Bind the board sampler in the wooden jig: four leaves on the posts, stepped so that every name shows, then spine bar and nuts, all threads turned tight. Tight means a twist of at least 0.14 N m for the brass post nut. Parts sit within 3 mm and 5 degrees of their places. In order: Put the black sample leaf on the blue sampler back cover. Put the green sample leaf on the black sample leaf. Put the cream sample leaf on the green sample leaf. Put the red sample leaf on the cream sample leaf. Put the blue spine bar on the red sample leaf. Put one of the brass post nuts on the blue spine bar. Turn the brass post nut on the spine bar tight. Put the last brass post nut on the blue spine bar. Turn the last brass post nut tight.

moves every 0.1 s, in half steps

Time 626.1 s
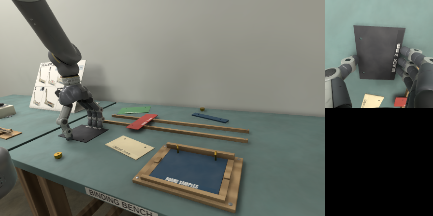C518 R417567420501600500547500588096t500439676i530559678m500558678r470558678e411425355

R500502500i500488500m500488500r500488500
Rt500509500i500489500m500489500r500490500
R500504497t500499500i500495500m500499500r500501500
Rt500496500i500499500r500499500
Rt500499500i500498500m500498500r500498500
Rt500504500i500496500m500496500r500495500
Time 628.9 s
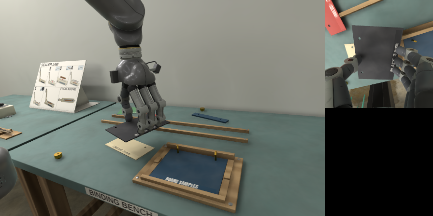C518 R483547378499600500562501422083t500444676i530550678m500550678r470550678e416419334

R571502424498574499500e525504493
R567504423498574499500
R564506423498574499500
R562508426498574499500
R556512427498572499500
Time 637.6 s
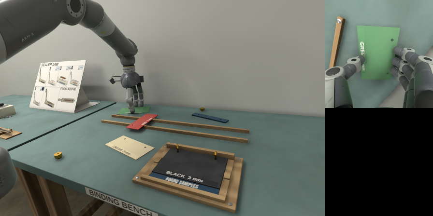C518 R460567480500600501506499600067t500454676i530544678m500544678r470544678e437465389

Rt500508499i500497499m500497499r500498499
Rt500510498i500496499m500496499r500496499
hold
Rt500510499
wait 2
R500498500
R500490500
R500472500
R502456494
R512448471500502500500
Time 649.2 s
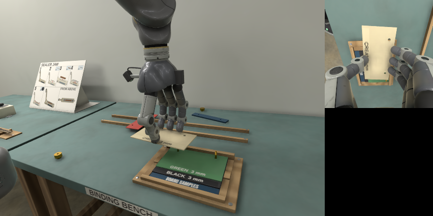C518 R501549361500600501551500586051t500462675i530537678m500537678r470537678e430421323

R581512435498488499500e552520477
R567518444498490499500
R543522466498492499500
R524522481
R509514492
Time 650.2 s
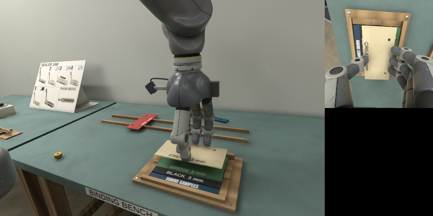C518 R515554351500600500544500590051t500462675i530537678m500537678r470537678e442426319

R508506518
R508504518
R508504515
R504506511
R500506506
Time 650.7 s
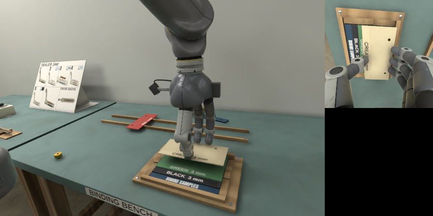C518 R517556356501600501543499590051t500462675i530537678m500537678r470537678e445428320

R500506503
R500506500
R500508500
R500510500
R500510500
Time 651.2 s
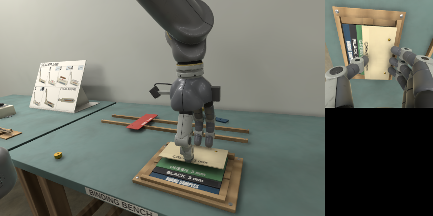C518 R517559356501600501544499590051t500462675i530537678m500537678r470537678e446429320

R500506500
hold
hold
R500502500
R498506499
R498506499
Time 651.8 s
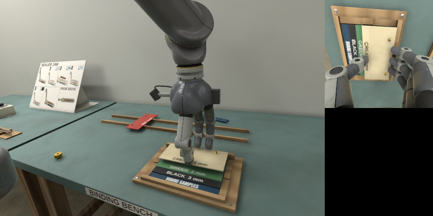C518 R517560355501600501544499590051t500462675i530537678m500537678r470537678e447429321

Rr500496499
Rt500505499i500498499m500498499r500498499
R498500499t500498500i500502500m500502500r500502500
Rt500494500i500505500m500505500r500505500
R500498497t500493500i500506500m500506500r500506500
R500498500i500504500m500504500r500504500
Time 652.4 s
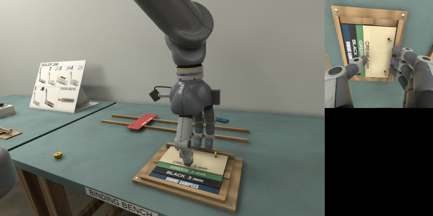C518 R517560355501600501543499590059t500459675i530540678m500540678r470540678e447429320

R500498500
hold
hold
R500494500
R499486502
R497472503500498500500
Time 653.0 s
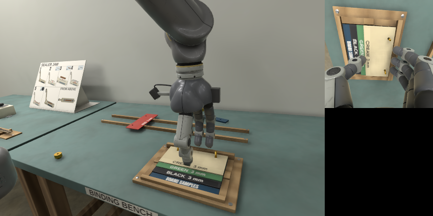C518 R517558355501600501543499590063t500456675i530542678m500542678r470542678e446428320

R495458509501494498500t500504500i500496500m500496500r500496500
R482448530502482491500i500495500m500495500r500495500
R468444555506468481500t500504500
R455452572512458465500t500501500i500499500m500499500r500499500
R450466579515454452500t500504500i500498500m500498500r500498500
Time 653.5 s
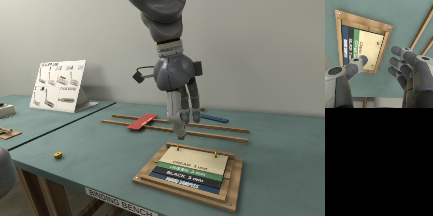C518 R511545367516598508521489597055t500459675i530538678m500538678r470538678e429421320

R447478579516454448500t500501500i500499500m500499500r500499500
R450488579517454451500t500505500i500497500m500497500r500497500
R449492586511450460500t500501500i500499500m500499500r500499500
R444494597502446470500t500504500i500498500m500498500r500498500
R442502606489444485500t500499500i500501500m500501500r500501500
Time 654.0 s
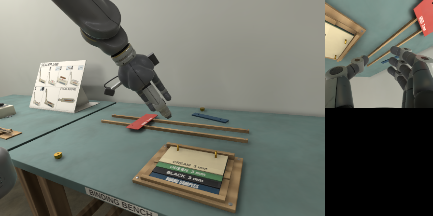C518 R497541391544584533468481593050t500462676i530536678m500536678r470536678e410416322

R445506606477444499500t500499500i500501500
R456510597471450512500i500501500m500501500r500501500
R463510582465458522500e593526528
R467514575462462525500
R468520573461462527500
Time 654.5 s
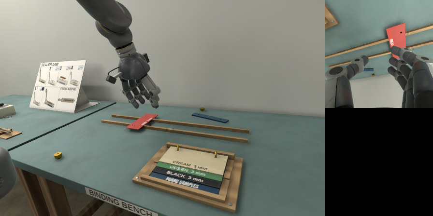C518 R484543415520596522430498571052t500462676i530536678m500536678r470536678e429422330

R467528575461460527500
R468540570469462521500
R471550560481468513500
R480546538492480506500
R490536518497490503500
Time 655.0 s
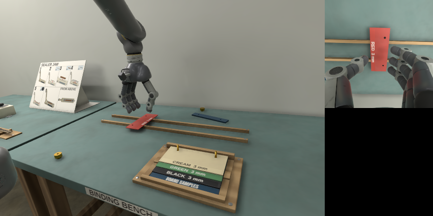C518 R476553431500600500412500547052t500462676i530536678m500536678r470536678e449438349

R496520505
hold
hold
hold
R503514500
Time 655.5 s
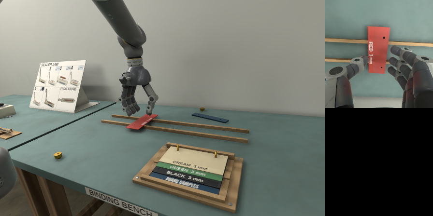C518 R475557433500600500410500544052t500462676i530536678m500536678r470536678e450439350

R503526500501500498500
R503530500
R501526498
R500520500
R500512500t500504500i500496500m500496500r500496500
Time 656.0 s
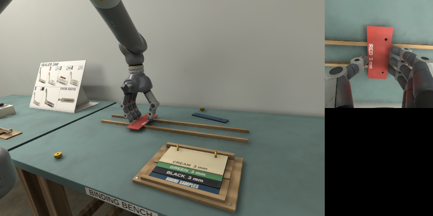C518 R476564432500600500410500544052t500462676i530536678m500536678r470536678e452442352

R500506500t500511500i500488500m500488500r500488500
R500504500t500511500m500488500
Rt500511500i500488500m500488500r500488500
Rt500502500i500499500m500498500r500499500
Rt500505498i500499499m500498499r500498499
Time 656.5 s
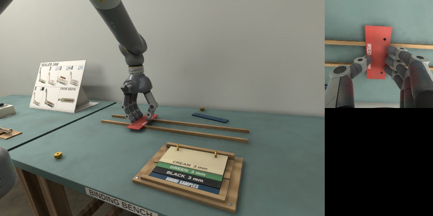C518 R475564433500600501410500544035t500469676i530527678m500527679r470527679e452442352

Rt500509497i500498498m500497498r500497498
Rt500509497i500497499
Rm500495499
Rr500495499
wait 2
R500498500
R501490498
R501474496
R504458490500506500500
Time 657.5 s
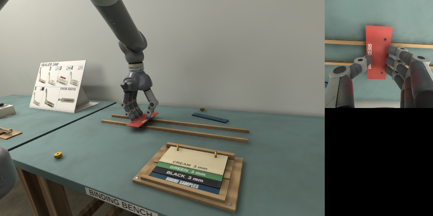C518 R476560432500600501411500545035t500470676i530528678m500528678r470528678e451441351

R517450465500520500500
R534452437500536500500
R545460412500548500500
R550470400499556502500
R552478394499560502500
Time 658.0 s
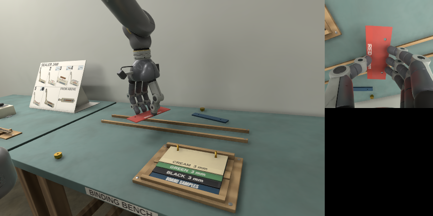C518 R487549411501600501437500578035t500470676i530528678m500528678r470528678e444431338

R554484393499560502500
R555490391499560502500e484482454
R557494393499560502500
R557498393499562502500
R554502393498562499500
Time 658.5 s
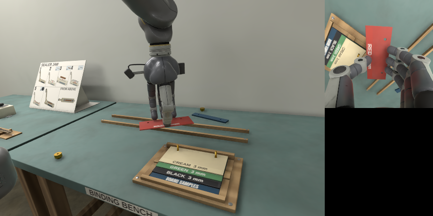C518 R502547380500600501492499600035t500470676i530528678m500528678r470528678e439425327

R555506391498560499500
R552510394499558502500
R546518408499552502500
R539522425498542499500
R526522449498530499500
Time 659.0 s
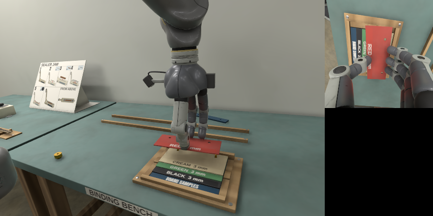C518 R514551357500600500537500593035t500470676i530528678m500528678r470528678e441426321

R515522471498516499500
R506514487498506499500
hold
hold
hold
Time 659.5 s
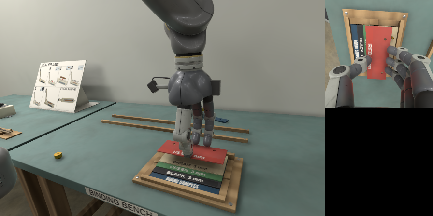C518 R516554353500600500544500590035t500470676i530528678m500528678r470528678e443427320

R503502508
R505504515501500498500
R507506519
R508504521
R508506515
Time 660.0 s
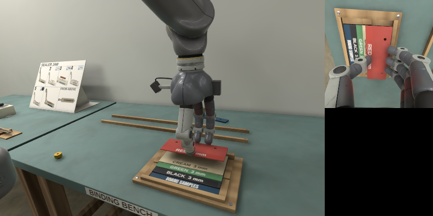C518 R518555357501600500544499590035t500470676i530528678m500528678r470528678e445428322

R505506510
R502506504
R500506503
R500506500
R500506500
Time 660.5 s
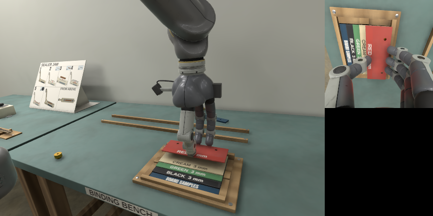C518 R518557358501600500544499590035t500470676i530528678m500528678r470528678e446429322

R500510500
R499512502
hold
R500502500
hold
hold
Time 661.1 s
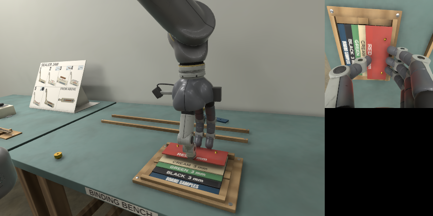C518 R518559358501600500544499590035t500470676i530528678m500528678r470528678e447430323

R498502499
R498504499
R498504499
R500502500
Rt500505498i500499499m500498499r500498499
R498500499t500499500i500503500m500502500r500502500
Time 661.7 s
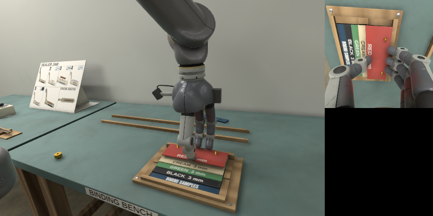C518 R518560358501600500544499590035t500470676i530528678m500528678r470528678e448430323

Rt500495500i500505500m500505500r500505500
R498498499t500494500i500505500m500506500r500506500
Rm500504500
R500498500i500502500r500502500
hold
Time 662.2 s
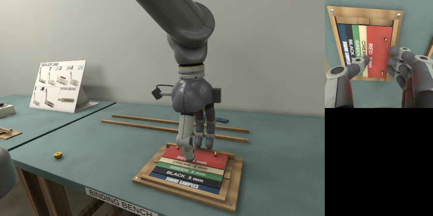C518 R518560357501600500544499590046t500464676i530533678m500533678r470534678e447430323

hold
R500494500
R500486500t500504500i500496500m500496500r500496500
R500470503t500511500i500489500m500488500r500488500e488492489
R502454510501500498500t500511500i500489500r500488500
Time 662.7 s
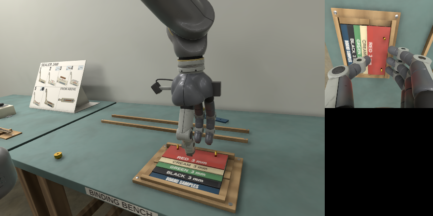C518 R518555358501600501544499590034t500470676i530527678m500527678r470527678e446429322

R511440530506504487500t500501500i500500501m500499500r500499500
R516434554511506475500t500504499i500498499m500498499r500498499
R517448560519506463500t500501500i500499500m500499500r500499500
R517468557524508454500t500504499i500496499m500496499r500496499
R514480554528506453500t500507498i500496499m500495499r500495499
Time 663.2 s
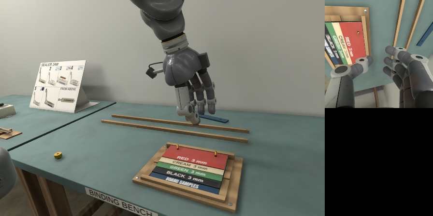C518 R523541373532594515545471585025t500474675i530523678m500522678r470522678e431422322

R512486553529504454500t500499500i500500501m500499500r500499500
R513490543526504461500t500499501i500501501
R509494535518504476500t500501500i500499500m500499500r500499500
R508498531513502485500t500498501i500499500m500501501r500501501
R507500525512500486500t500502500i500497500m500499500r500499500
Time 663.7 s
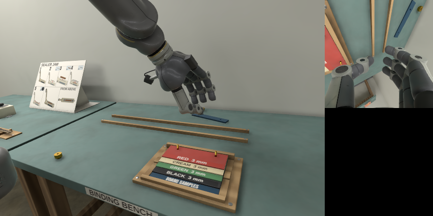C518 R527539384555578530536445576023t500475675i530522678m500521678r470521678e424420326

R507500525511500488500t500500501i500499500m500500501
R506498527512502489500t500501500m500499500
R511498533512502489500t500501501
R524500564514504496500t500503499i500498499m500498499r500498499
R536502595512506508500t500499500i500501500m500500499r500501500
